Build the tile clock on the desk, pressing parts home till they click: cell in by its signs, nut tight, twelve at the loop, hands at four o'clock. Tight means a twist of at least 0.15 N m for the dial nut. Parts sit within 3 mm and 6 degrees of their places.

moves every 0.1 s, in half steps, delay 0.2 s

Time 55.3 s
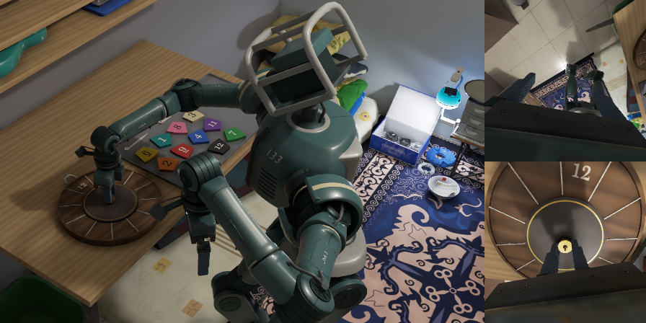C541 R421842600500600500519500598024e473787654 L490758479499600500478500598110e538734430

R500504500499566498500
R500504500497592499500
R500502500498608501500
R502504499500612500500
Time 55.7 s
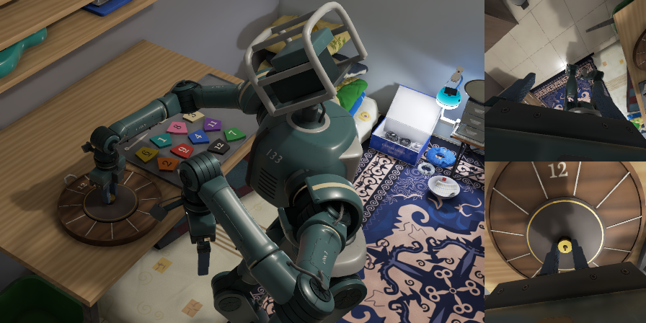C541 R421842600500600500552500586024e473788654 L490758479499600500478500598110e538733430

R502504499500612500500
R500504500500608500500
R500502500500588500500
R500502500498564501500
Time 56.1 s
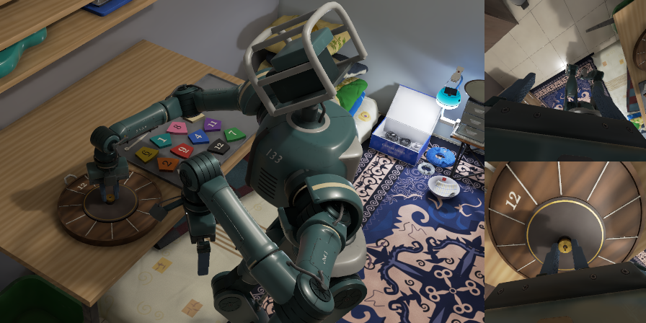C541 R421842600500600500597500524024e474791653 L490758479499600500478500598110e538733430

R502502499498536501500
hold
hold
hold
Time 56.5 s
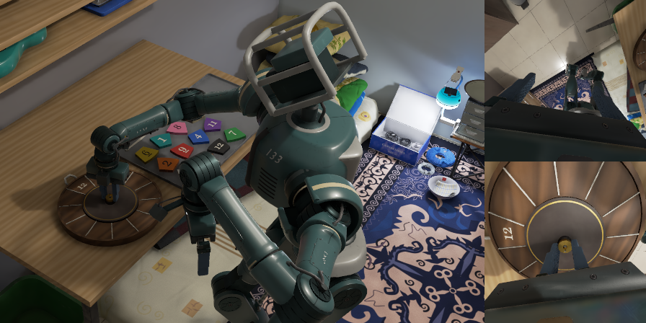C541 R421842600500600499597500476024e475793652 L490758479499600500478500598110e538734430

R500502500500500500510
R500500500500496500500
R500500500500478500500
R500498500500454500500
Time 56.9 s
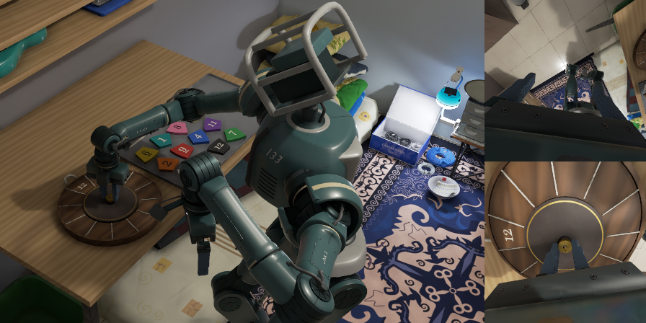C541 R421842600500600499597500475029e475793652 L490758479499600500478500598110e538734430

R500498500500424500500
R500498500500402500500
R500500500500390500500
R500500500501388502500
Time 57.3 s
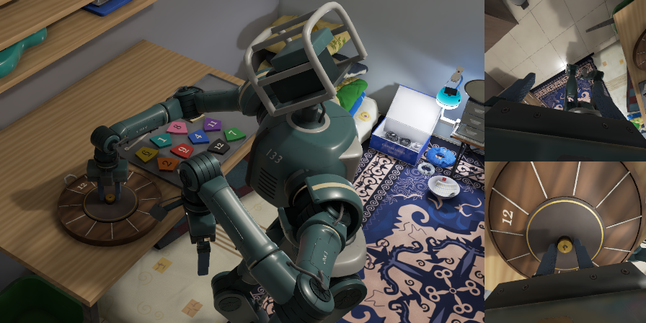C541 R421842600500600499599500515034e475792652 L490758479499600500478500598110e538734430

R501500502501390502500
R500500500500390500500
R500500500500388500500
R500500500500388500500
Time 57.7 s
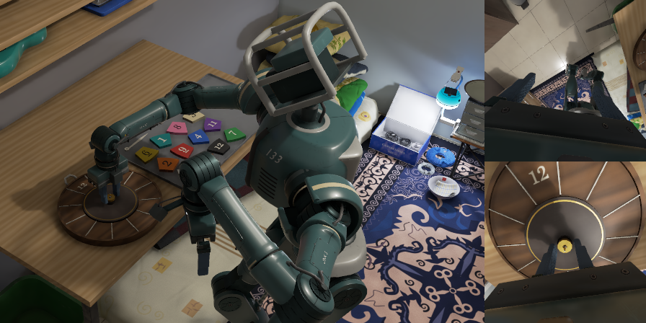C541 R421842600500600499566501575034e474788654 L490758479499600500478500598110e538734430

R500500500501390502500
R500500500500390500500
R500500500500388500500
R498500501500388500500
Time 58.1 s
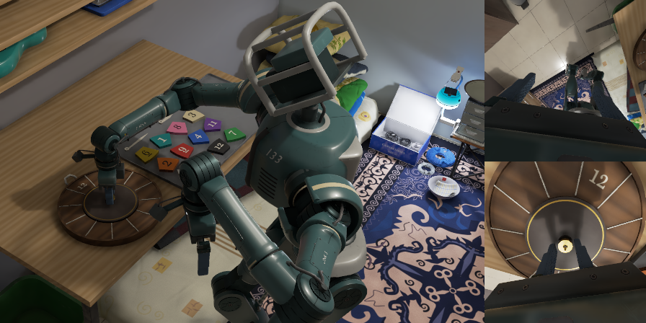C541 R421842600500600499481501598034e473786655 L490758479499600500478500598110e538734430

R500500500501390502500
R500500500501390502500
R500500500500390500500
R500500500500388500500
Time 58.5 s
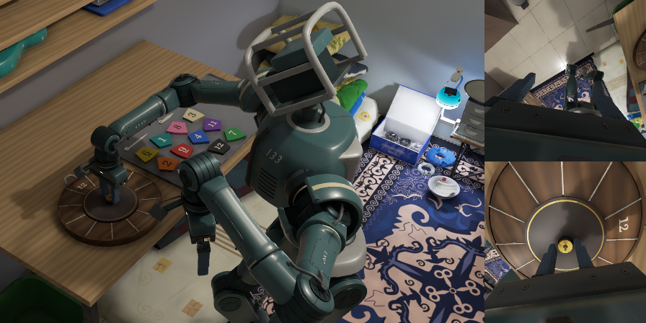C541 R421842600500600499422501562034e472783655 L489758479499600500478500598110e538733430

R500500500500388500500
R500500500500390500500
R500500500500390500500
R500500500500388500500
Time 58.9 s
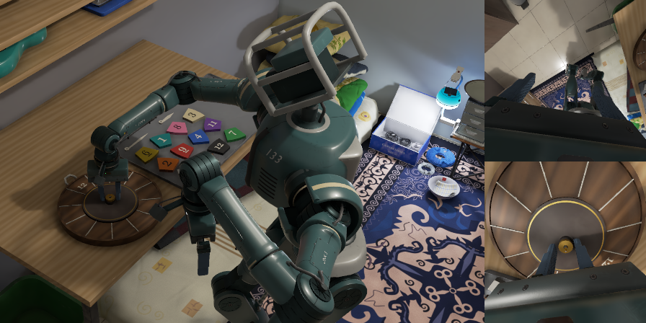C541 R421842600500600499403500477034e471781656 L490758479499600500478500598110e538734430

R500498500501388502500
R501500502501390502500
R500500500500390500500
R498500501500394500500
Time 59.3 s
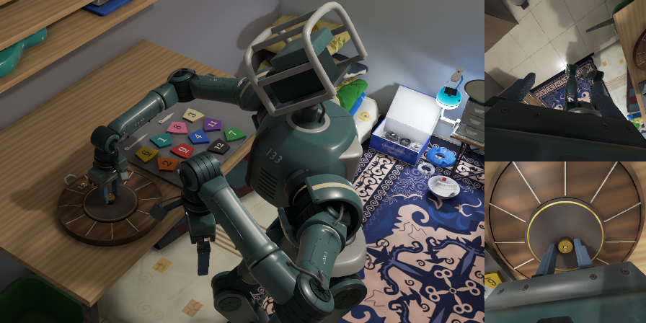C541 R421842600500600499449499414034e471779656 L489758479499600500478500598110e538734430

R499500498500412500500
R500500500502434499500
R500500500500464500500
R500500500500486500500
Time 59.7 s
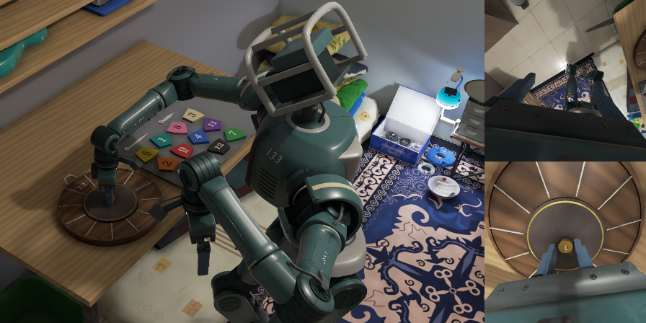C541 R421842600500600499510499401034e470777656 L489758479499600500478500598110e538734430

hold
R500500500500500500466
hold
hold
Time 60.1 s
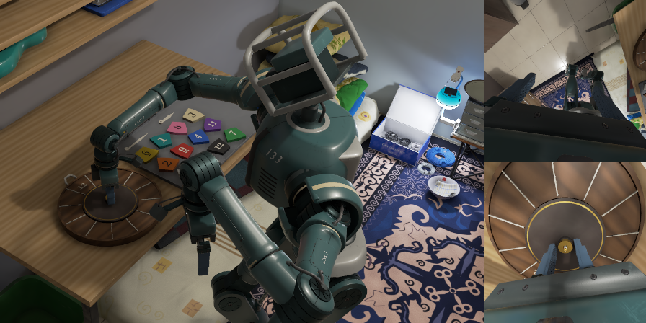C541 R421842600501600499527499404034e470777656 L490758479499600500478500598110e538734430

hold
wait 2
R500502500500524500500
R500504500500550500500
R500504500500576500500
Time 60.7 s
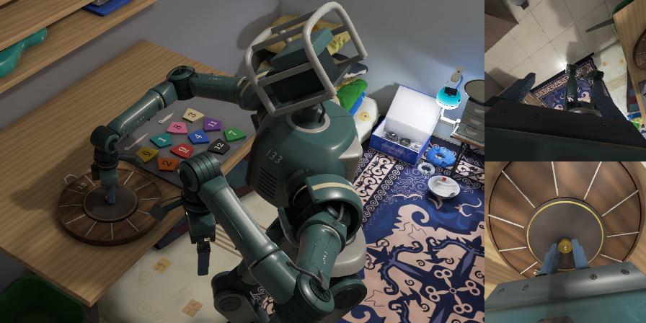C541 R421842600501600499527499404026e470777656 L490758479499600500478500598110e538734430

R500504500500598500500
R500504500500610500500
R500504500500612500500
R500504500500612500500
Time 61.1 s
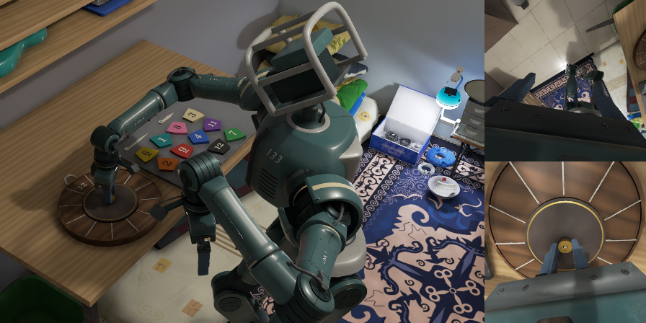C541 R421842600500600499486499401026e470778656 L490758479499600500478500598110e538733430

R500504500500612500500
R500504500499612498500
R500504500499612498500
R502504499500612500500
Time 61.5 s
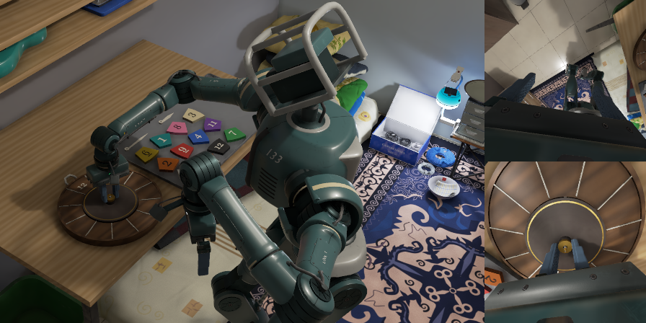C541 R421842600500600500414500450026e471780656 L490758479499600500478500598110e538734430

R502504499500612500500
R502504499497612499500
R502504499498612501500
R502504499499612498500
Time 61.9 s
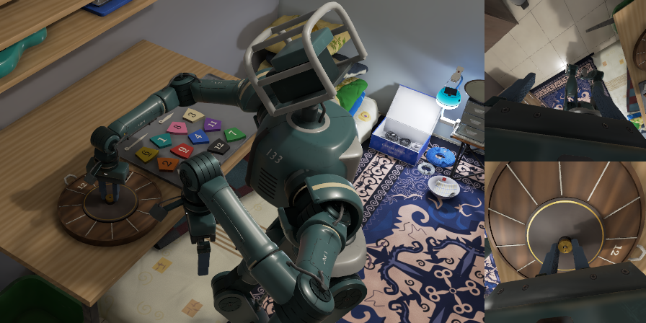C541 R421842600500600500402500517026e472782655 L490758479499600500478500598110e538734430

R502504499499612498500
R502504499499612498500
R502504499499608498500
R502504499499582498500
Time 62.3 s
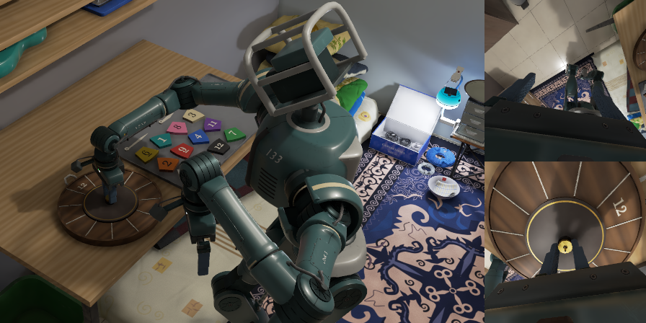C541 R421842600500600500444500583026e472785655 L490758479499600500478500598110e538734430

R502504499498554501500
R502504499498542501500
R502504499497538499500
R502504499499536498500
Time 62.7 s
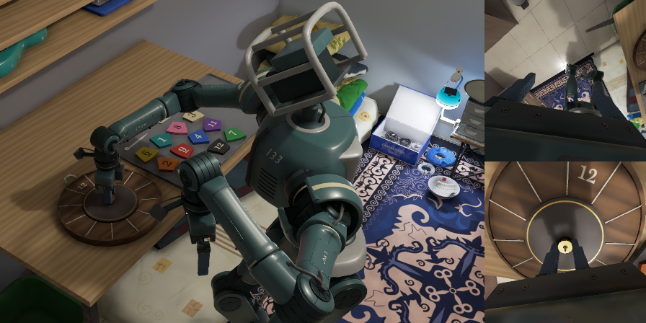C541 R421842600500600500511500599026e473787654 L490758479499600500478500598110e538734430

R502504499499542498500
R502504499500566500500
R502504499498594501500
R502504499498608501500
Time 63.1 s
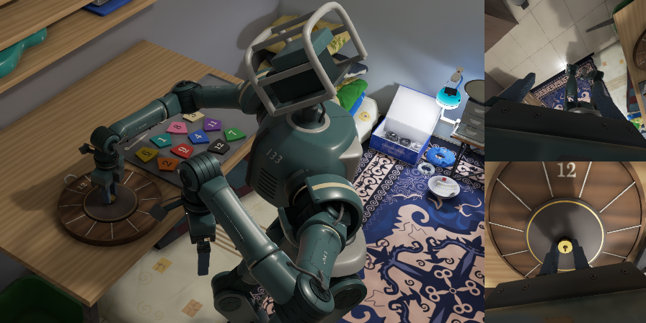C541 R421842600500600500538500592026e473788654 L490758479499600500478500598110e538734430

R501504497497612499500e503510497
R501504497499612498500
R502504499500610500500
R502504499500590500500
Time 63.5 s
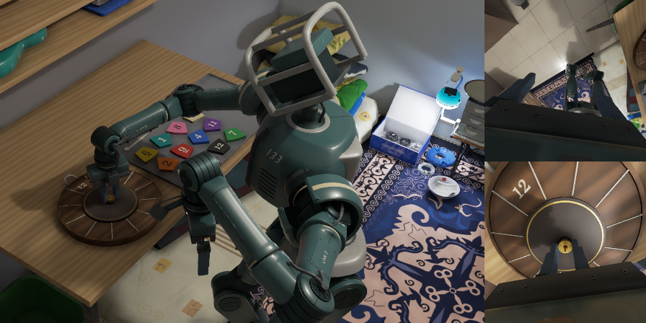C541 R421842600500600499590500544026e474790653 L490758479499600500478500598110e538734430

R502504499498564501500
R500504500500534500500
R500504500500512500500
hold
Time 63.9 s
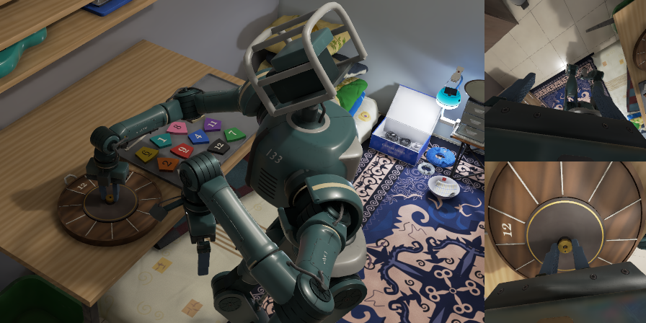C541 R421842600500600499598499481026e475793652 L490758479499600500478500598110e538734430

hold
R500502500500500500510
R500500500500496500509
R500498500500478500500
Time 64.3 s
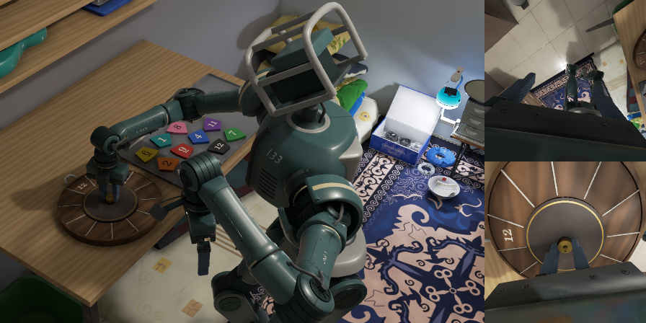C541 R421842600500600499597499475026e475793652 L490758479499600500478500598110e538734430

R500498500500452500500
R500500500500424500500
R500500500500402500500
R500500500501392502500
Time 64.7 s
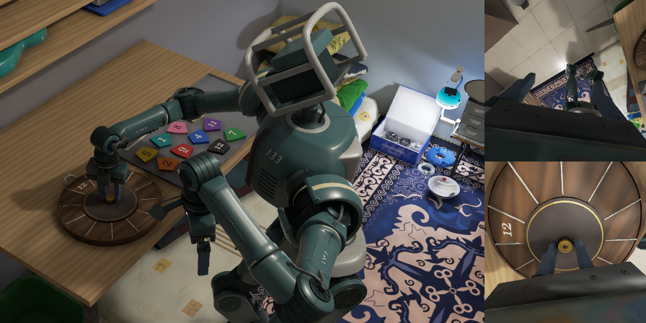C541 R421842600501600499600499491035e475792652 L490758479499600500478500598110e538734430

R500500500501388502500
R500500500500388500500
R500498500500388500500
R500500500500388500500
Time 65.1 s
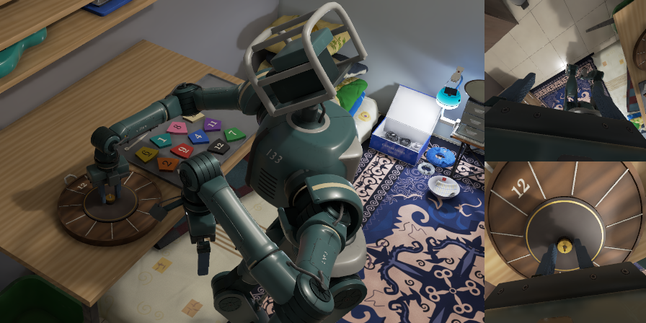C541 R421842600500600500579500561035e474789654 L490758479499600500478500598110e538734430

R500500500500388500500
R500502500500390500500
R500500500500390500500
R500500500500390500500
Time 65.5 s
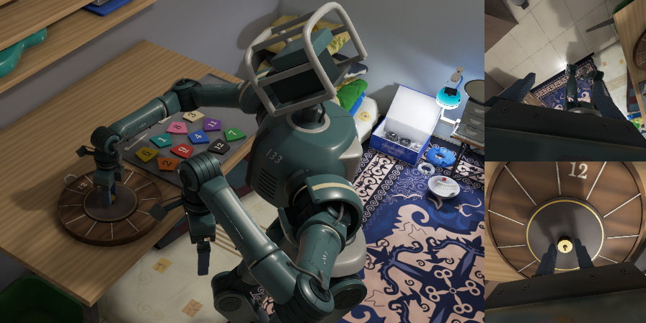C541 R421842600500600499510500599035e473786655 L490758479499600500478500598110e538734430

R500500500500388500500
R500500500500388500500
R501500502501388502500
R500498500501388502500
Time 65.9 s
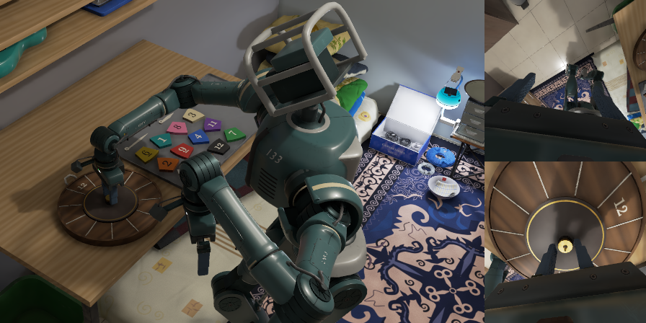C541 R421842600501600499444501583035e472783655 L490758479499600500478500598110e538734430

R500500500500388500500
R500500500500390500500
R498500501500388500500
R500500500500388500500
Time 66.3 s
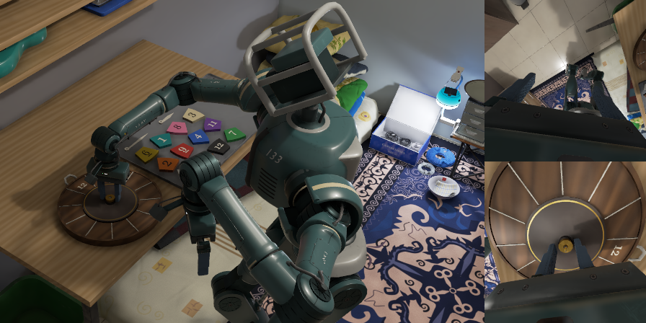C541 R421842600500600500400500507035e471781656 L490758479499600500478500598110e538734430

R500500500500390500500
R500500500500390500500
R500500500500390500500
R500500500500388500500
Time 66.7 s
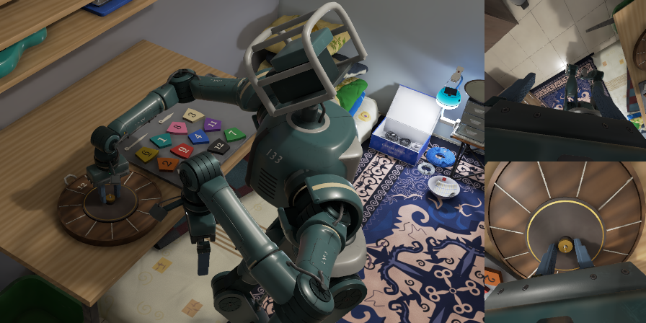C541 R421842600500600499426500433035e471779656 L489758479499600500478500598110e538734430

R500500500501392502500
R500500500501410502500
R500500500500434500500
R500500500500464500500
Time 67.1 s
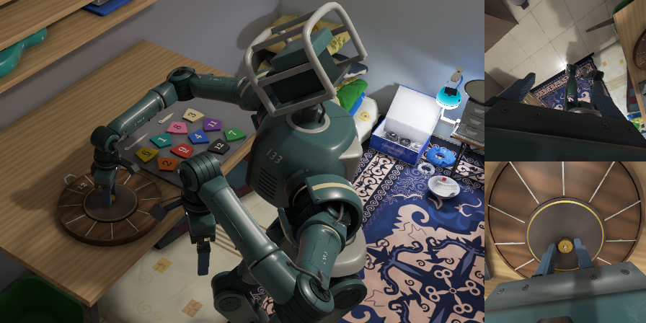C541 R421842600500600499496499400035e470777656 L490758479499600500478500598110e538734430

hold
hold
R500500500500500500466
hold
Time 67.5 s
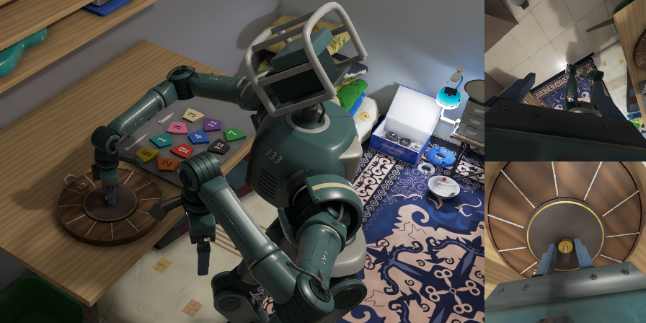C541 R421842600500600499527499404035e470777656 L489758479499600500478500598110e538734430

hold
hold
hold
hold
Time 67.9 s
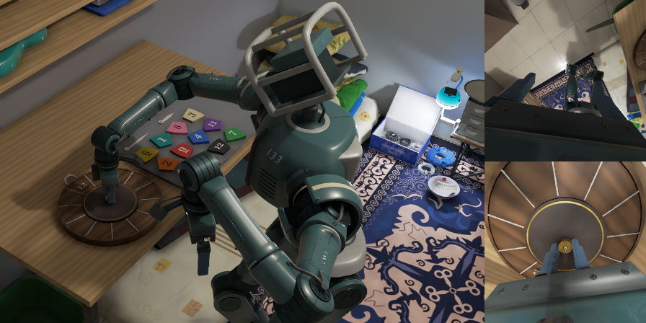C541 R421842600500600499527499404026e470777657 L490758479499600500478500598110e538734430

R500502500500524500500
R500504500500550500500
R500504500499578498500
R500504500499598498500
R500504500499610498500
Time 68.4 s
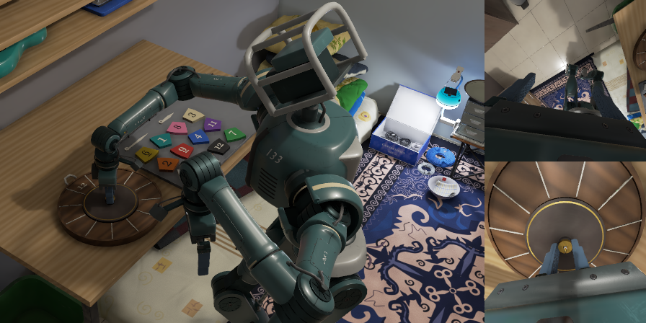C541 R421842600500600499510499401026e470777656 L490758479499600500478500598110e538734430

R500504500500612500500
R500504500500612500500
R500504500500606500500
R501504502500582500500
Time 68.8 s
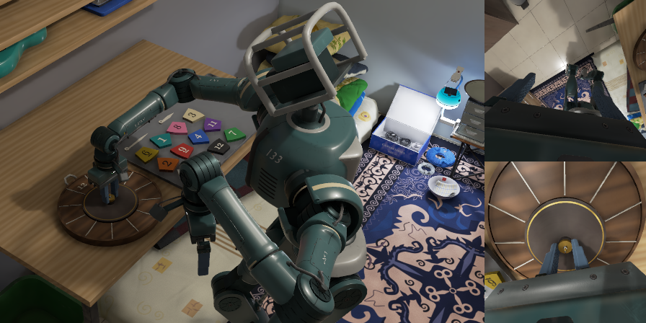C541 R421842600500600499440500420026e471779656 L490758479499600500478500598110e538734430

R501504502500556500500
R501504502499542498500
R501504502500538500500
R501504502500536500500
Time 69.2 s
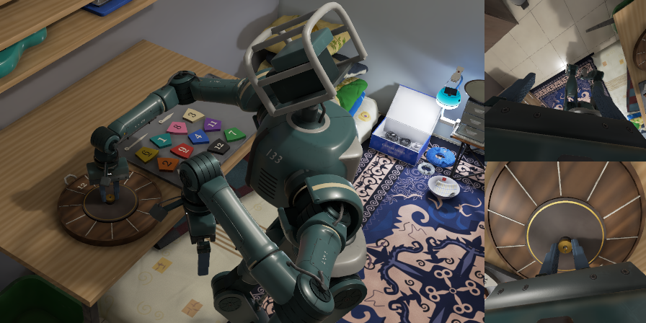C541 R421842600500600500406500467026e471781656 L490758479499600500478500598110e538734430

R501504502500542500500
R501504502500568500500
R503504501500594500500
R503504501499608498500
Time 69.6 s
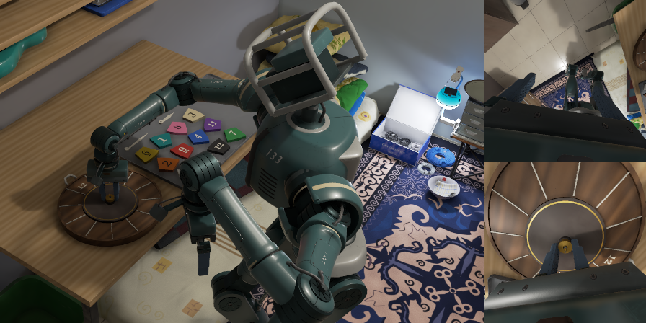C541 R421842600500600499400500500026e471781656 L490758479499600500478500598110e538734430

R503504501499612498500
R501504502500612500500
R502504499500612500500
R502504499499612498500
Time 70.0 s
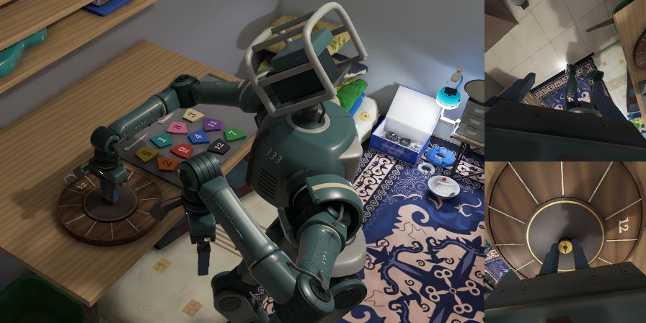C541 R421842600500600499429500570026e472784655 L490758479499600500478500598110e538734430

R502504499499612498500
R502504499499612498500
R502504499497612499500
R502504499497612499500
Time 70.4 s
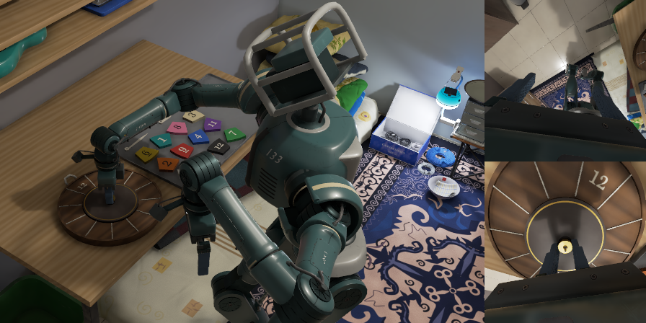C541 R421843600500600500501500600026e473786654 L490758479499600500478500598110e538734430

R502504499497612499500
R501504497499612498500
R501504497500612500500
R501504497498612501500
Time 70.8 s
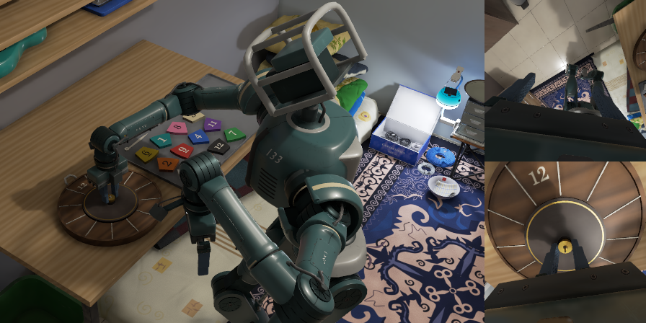C541 R421843600500600500565500576026e474789654 L490758479499600500478500598110e538734430

R502504499498610501500
R502504499498590501500e504508499
R502504499500566500500
R500502500500536500500
